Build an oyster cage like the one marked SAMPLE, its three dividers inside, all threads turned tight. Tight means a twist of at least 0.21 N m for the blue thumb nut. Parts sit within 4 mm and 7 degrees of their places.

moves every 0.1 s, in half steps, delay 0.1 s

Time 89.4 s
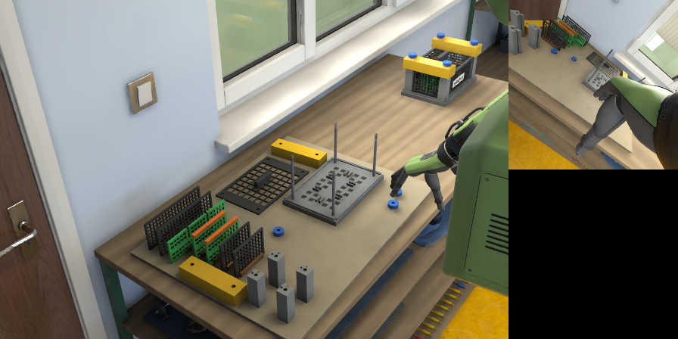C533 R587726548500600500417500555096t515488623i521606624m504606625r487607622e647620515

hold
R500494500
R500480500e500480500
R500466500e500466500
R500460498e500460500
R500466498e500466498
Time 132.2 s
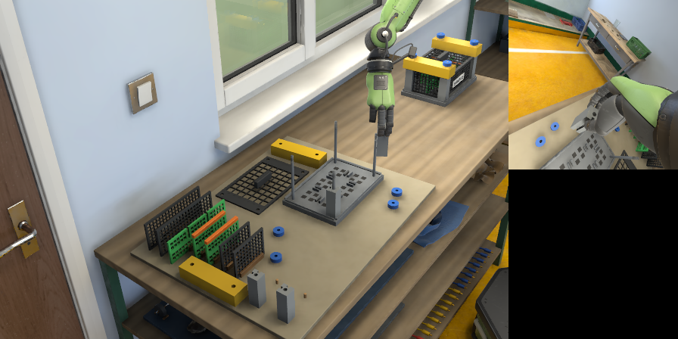C533 R571697589501600504498504400022t515529624i524566625m506566625r490543556e615605646

R504494561500440500500
R506494561498440500500
R506494559498440500500
R506498559500440500500
R503498556500442498500
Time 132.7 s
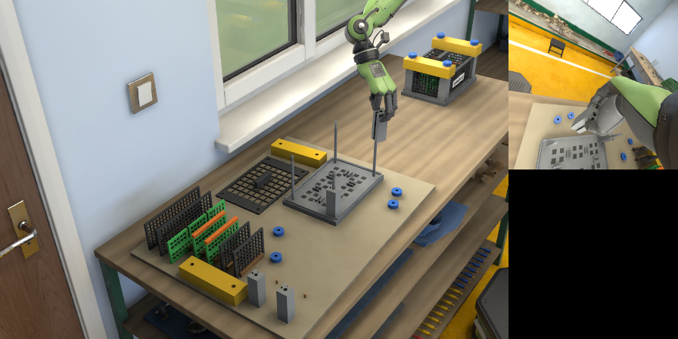C533 R572696605499600501550502414022t515529624i523566626m506566625r490543556e614611647

R502498550500446498500
R502498544499450498500
R502500533499460498500
R500500525500472498500
R501500513500486498500t502516495i499491497m500493497
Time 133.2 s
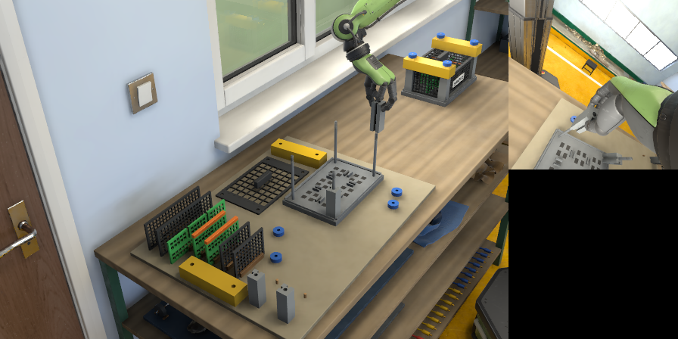C533 R573695615500600499580499440022t515529624i523566626m506566625r490543556e612615642

Rt502513497i500492498m500494498
hold
R500500500502500500500
Rt501514496
hold
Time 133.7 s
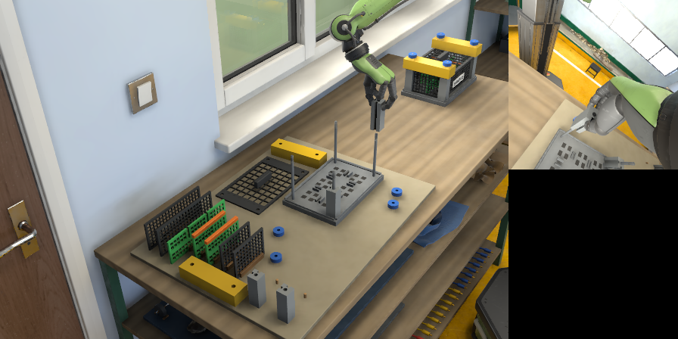C533 R573695616501600500581499442023t515528624i524566625m506566625r490543556e612616641

hold
hold
R500502500
R500508498e500508502
R500514498e500516502
R500512500
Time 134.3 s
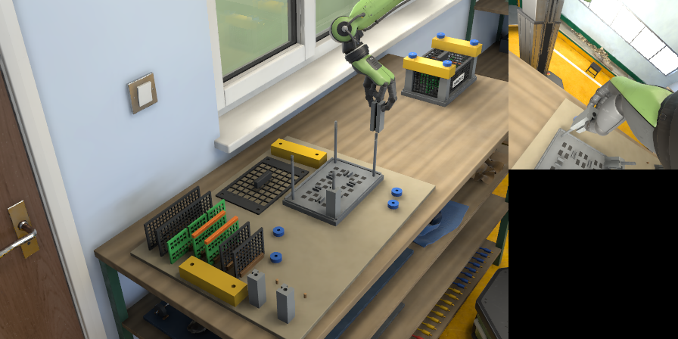C533 R573697616501600500581499441022t515528624i524566626m506566625r490543556e612618641

hold
hold
hold
hold
R500500500500502500500
hold
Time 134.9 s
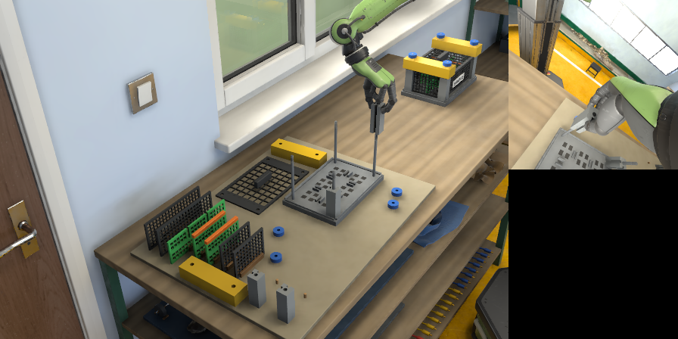C533 R573698616501600500581499441022t515528624i524566626m506566625r490543556e612618642

R500498500498502501500t503514496i498492498
R500498500498502501500
hold
R500500500500502500500
hold
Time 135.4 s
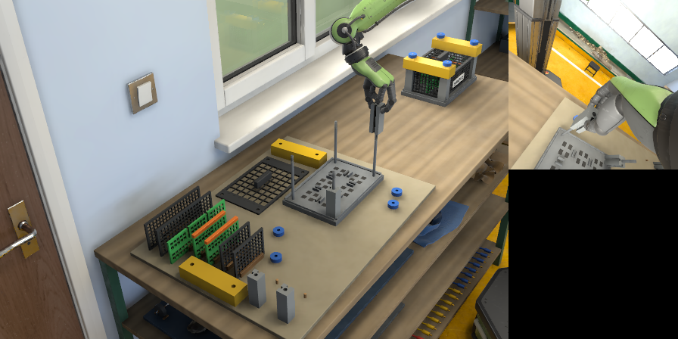C533 R573698616500600499580499440022t516528624i523566626m506566625r490543556e612618643

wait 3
R500498498t500514496
hold
R502498499
hold
hold
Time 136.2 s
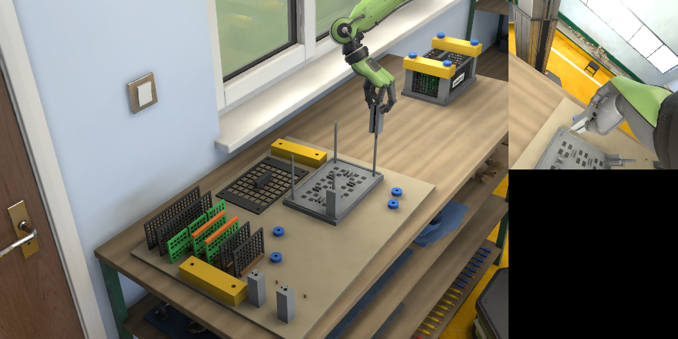C533 R573698616500600499580499440022t515528624i523566626m506566625r490543556e612618643

hold
R500500500
hold
R500504500
R500506498e500508500
R500508498e500512500
R500506500e500512500
R500506500e500508500
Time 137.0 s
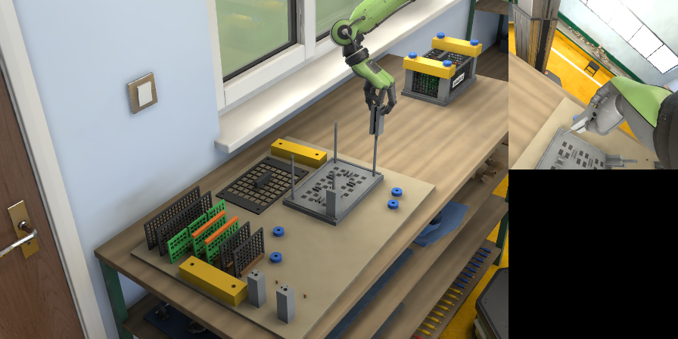C533 R573699616500600499580499440022t515528624i523566626m506566625r490543556e612620643

R502506500e500508500
R502506500e500508500
R500504500e500506500
hold
R500500498
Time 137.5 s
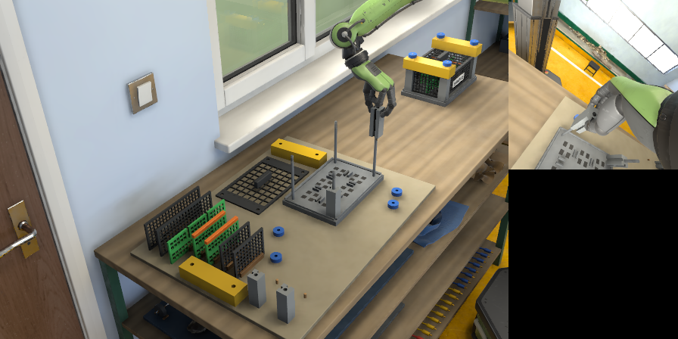C533 R573701616500600499580499440022t515528624i523566626m506566625r490543556e612621643

hold
hold
hold
R500504500
R500514500e500514500
R502528500e500530500
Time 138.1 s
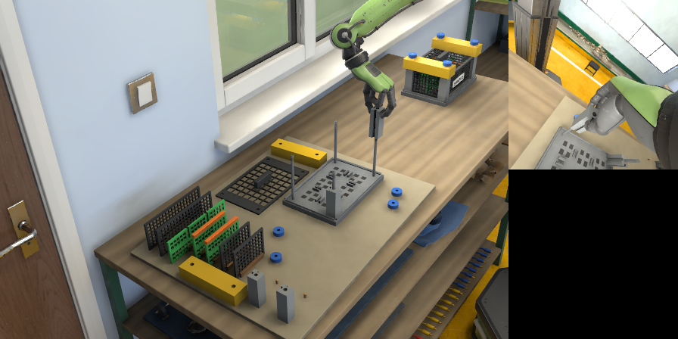C533 R573702616500600499580499440022t515528624i523566626m506566625r490543556e612622643

R500542500e500540500
R498550500e500546500
R500554500e500548500
R500550500e500548500
R498548500e500546500
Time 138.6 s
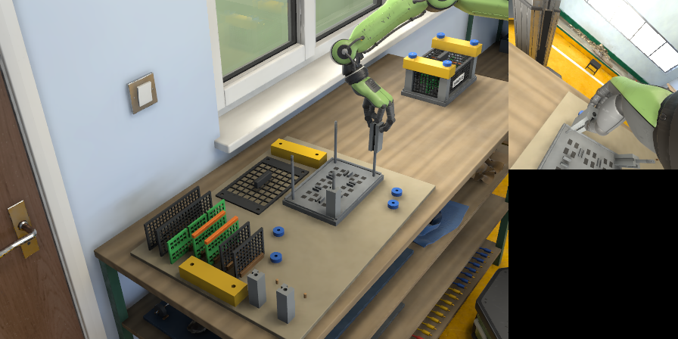C533 R573715616500600499580499440022t515528624i523566626m506566625r490543556e612634643

R499548498e500546500
R500548498e500546500
R500544500e500546500
R498544500e500546500
R498546500e500546500
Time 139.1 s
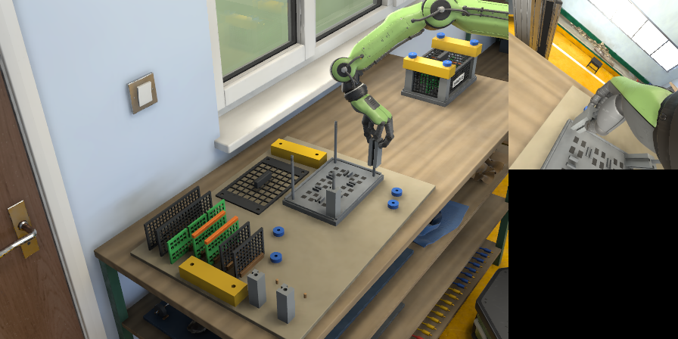C533 R573727616500600499580500440022t514528624i523566626m506566625r490543556e612647643

R500542500e500544500
R500530500e500540500
R500516500e500524500
R500504498
hold
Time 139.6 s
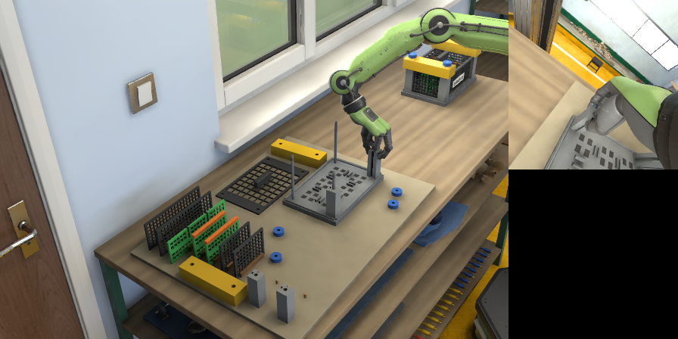C533 R573734616500600499580499440022t514528624i523566626m506566625r490543556e612654643

hold
hold
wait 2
R502504500
R500506500t502513496i499492497e500508500
R500506500e500510500
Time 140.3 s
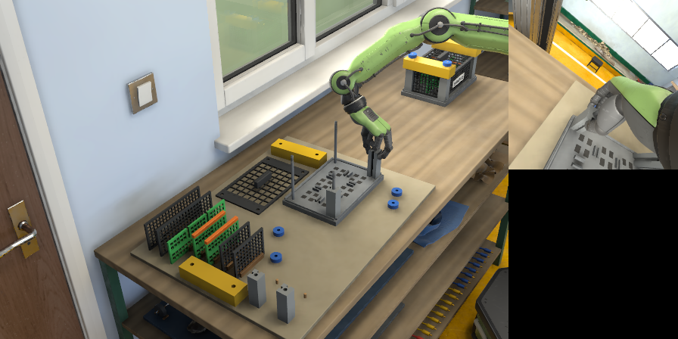C533 R573734616500600499580499440022t514528624i523566626m506566625r490543556e612655643

R500504500e500508500
R500504500t502515497i499492498e500504500
hold
Rt502517495i499491497m500493497
Rt503519494i499489497m500492497
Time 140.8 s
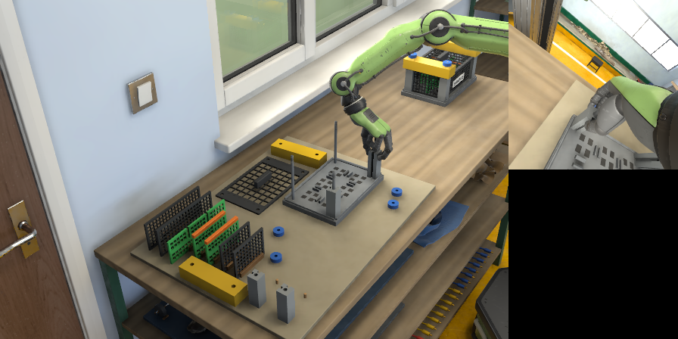C533 R573735616500600499580499440022t515529624i524566625m506566625r490543556e612656643

Rt503520494m500491497
hold
R500500500t502519494
hold
hold
hold
R500500500
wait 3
Rt502514496i499492498m500493497
Rt500504499i500498499m500498499
Rt500499500i500501500m500501500
Rt500498500i500502500m500502500
Rt500497500i500503500m500503500
Rt500496500i500504500m500504500
Rt500494500i500505500m500505500r500498505
